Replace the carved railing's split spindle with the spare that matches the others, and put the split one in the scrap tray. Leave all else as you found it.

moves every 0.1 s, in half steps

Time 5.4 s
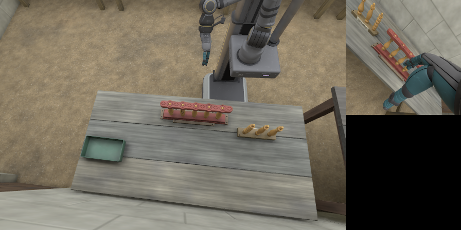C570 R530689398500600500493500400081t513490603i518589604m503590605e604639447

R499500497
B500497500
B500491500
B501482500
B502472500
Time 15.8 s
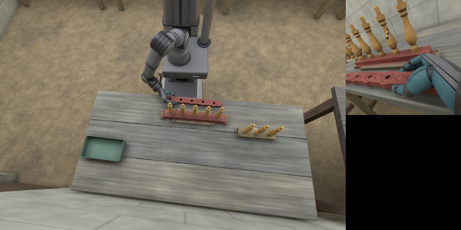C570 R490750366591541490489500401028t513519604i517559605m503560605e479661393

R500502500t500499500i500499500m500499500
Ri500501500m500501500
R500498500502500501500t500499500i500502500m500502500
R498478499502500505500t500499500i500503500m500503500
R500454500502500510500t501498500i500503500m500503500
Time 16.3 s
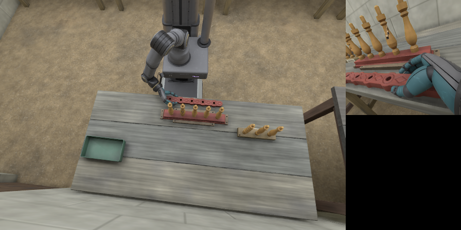C570 R490749366590543490489500401033t513516604i518562605m503562605e480660393

R504430497501500514500t500494500i500506500m500506500
R507414495500500516500t500498500i500502500m500502500
R513398493503500520500
R515386492504500522500
R520378492503500524500t500501500
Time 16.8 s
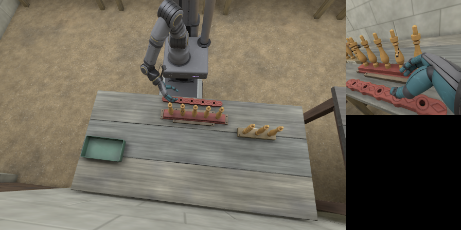C570 R492730365583555491489501401039t513513604i518565606m503565605e490641421

R518376492502500526500
R516376486501500528500
R516380474501500528500
R521402448502502530500
R524432420504502531500
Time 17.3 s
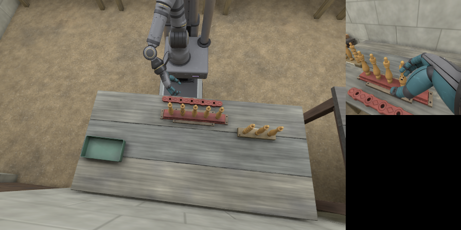C570 R496704360569572492489500401039t513514604i518565606m503565605e493641456

R527468399503500529500
R524498395503500524500
R519522422501500519500
R511534454500500516500
R505528482
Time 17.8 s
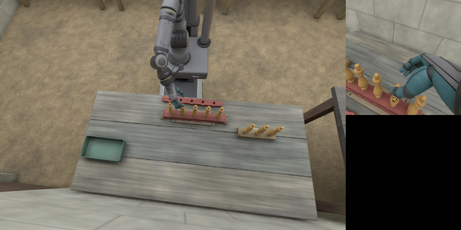C570 R501703342553585494489500401039t513514604i518565606m503565605e494638442

hold
hold
hold
hold
R496522500
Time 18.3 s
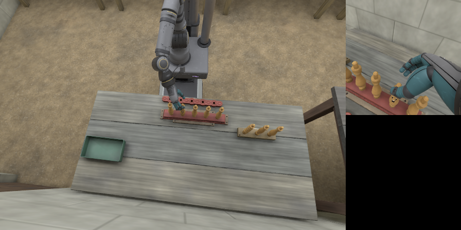C570 R501705341552585494489500401039t513514604i518565606m503565605e494638441

R496542500
R496554498
R498552499t500503500i500497500m500497500
R498538499t500505500i500495500m500495500
R500522500i500495500
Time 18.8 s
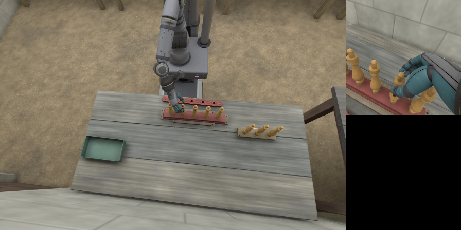C570 R500715341552585494489500401033t513516604i517562606m503562605e494638436

R500510500t500504500i500494500m500495500
Rt500504500i500494500m500495500
Rt500504500i500494500m500495500
Rt500504500i500494500m500495500
Rt500504500i500499500m500495500
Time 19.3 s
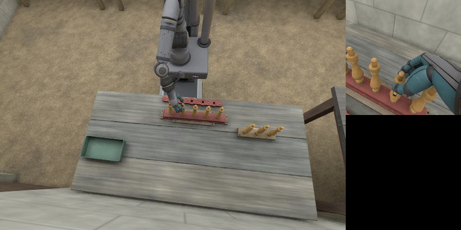C570 R501716341552585494489500401021t513521604i518555606m503556605e494638435

Rt499504500m500495500
Rt500502500i500496499m500499500
Rt500508498i500492498m501498499
Rt501512496i500490497m501497498
hold
R498494499t501513496i499491497m500495498
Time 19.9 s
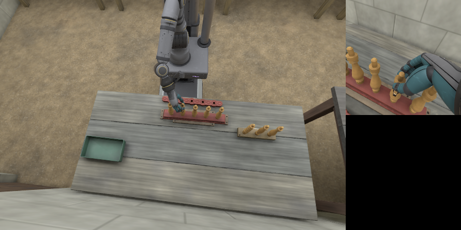C570 R501716341552585494489500401018t513523604i518553605m504554605e494638436

R498488499
R498484499i499491498
R498484499t502515496i500490497m500494498
R498488499t502516496i500488497
R498490499t503517495
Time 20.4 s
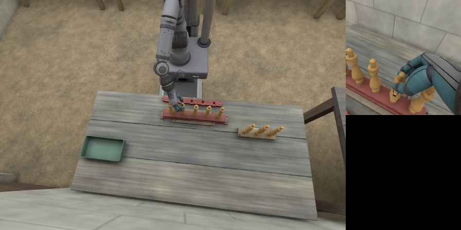C570 R500714341552585494489500401017t512523604i518552606m503554605e494638437

hold
Ri499489496
hold
hold
R498498499500492500500
R498500499500482500500
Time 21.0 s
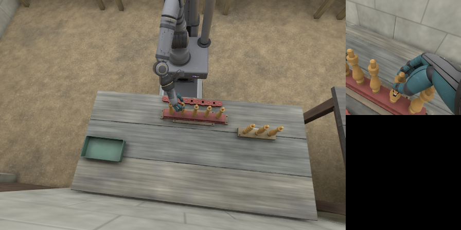C570 R500713341552585495492500400017t513523604i518552606m503554605e494638437

R499500497500472500500
R497500496503464499500
R498500495501460498500
R497500496500460500500
R499500497500468500500
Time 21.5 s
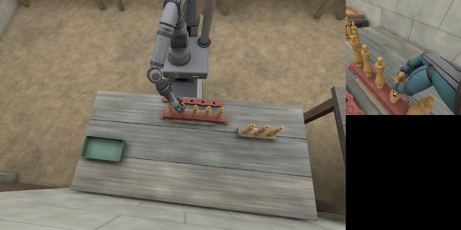C570 R500714341551585510520500402017t513523604i518552606m503554605e494639427

R498500499500478500500
R500498500500494500500
R499498502500512500500
R499496502500526500500
R498496504500536500500
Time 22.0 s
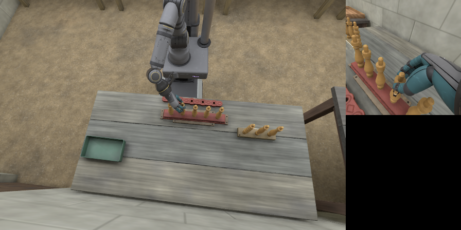C570 R500714341551585508516500401017t513523604i518552606m503553605e494640426

R499494502500540500500
R498494504500542500500
R499494502500542500500t504517495
R498494504500544500500
R501496503500544500500
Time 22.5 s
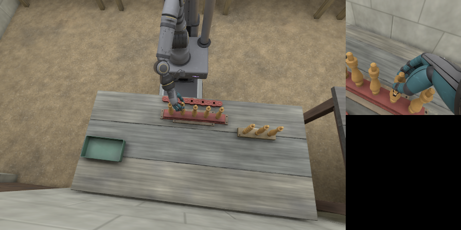C570 R500713341552585493486500401017t513523604i518552606m503553605e494638438

R501496503500542500500
R501496503502540501500
R501496503500538500500
R499496502500532500500
R500496500500524500500
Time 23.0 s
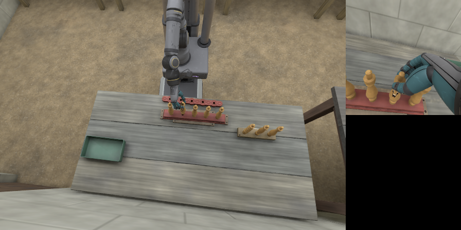C570 R501712341546585476455500411017t514523604i518552606m503553605e496639446

R498498499500506500500
R499498497501488498500
R497498496501472498500
R497496496500464500500
R497496496500460500500
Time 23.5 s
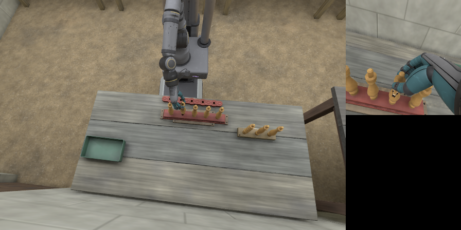C570 R501712341549585482465500406017t515523604i518552606m503553605e495639445

R497494496500460500500
R497496496500466500500
R497496496500476500500
R499496497500486500500
hold
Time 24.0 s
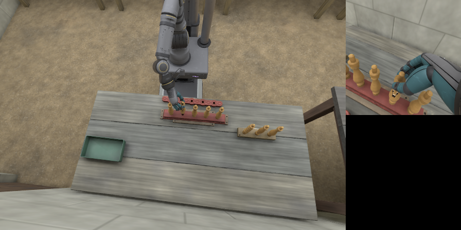C570 R500711341551586494488500401017t515523604i518552606m503553605e494638439

Rt501517495i499488496
hold
hold
R499480497501500503500
R498460492500500504500
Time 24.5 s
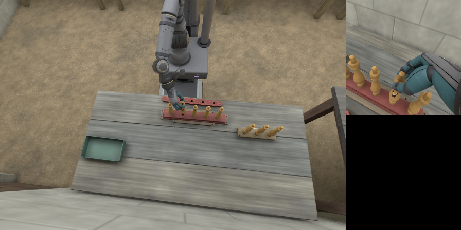C570 R501710341551586495489500401017t514523604i518552606m503553605e494638439

R481450467502500510500
R460458443501500514500
R430476436501500523500
R406490450500498530500
R391500476501496537500
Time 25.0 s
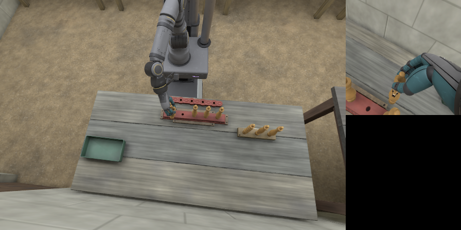C570 R487702330536593496490499401016t514523604i518552606m503553605e494639431

R383506490502494539500
R383510490501494541500
R383512476500494543500
R389516457500494543500t500517495
R394520444500494543500
